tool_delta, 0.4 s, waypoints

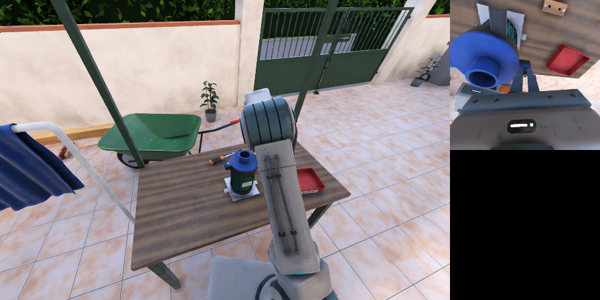R 160 520 556, 19 95 -23, 83 -3 55, 10. Base. Head 7 42. Camera 751, 0 67 74, 100 0 0

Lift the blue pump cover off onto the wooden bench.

R502500506500500500497 B500500500 E499500
